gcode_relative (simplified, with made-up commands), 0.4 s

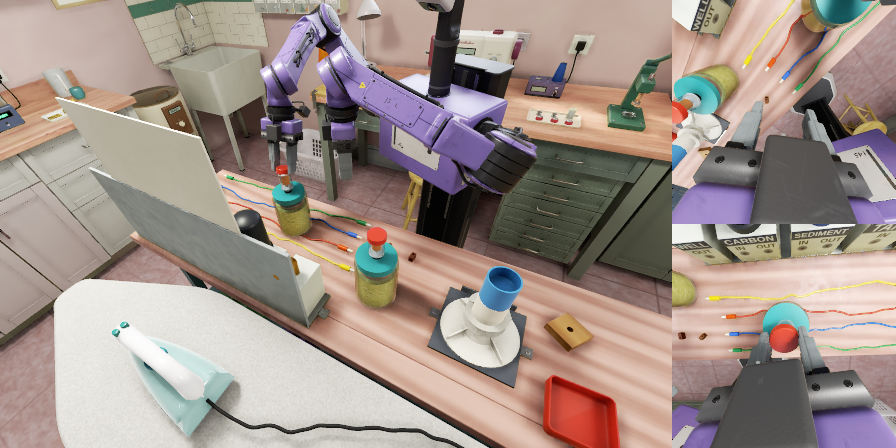R 534 -90 1069, 25 15 -96, 50 -86 0, 40. L 438 61 1102, 0 0 -100, -60 -80 0, 58. Camera 798 569 1508, -38 -62 -69, -81 59 -8

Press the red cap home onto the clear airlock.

T1 G91 G1 X-0.4 Y0.1 Z2.7 A-0.7 B0.4 C0.0 S31.4
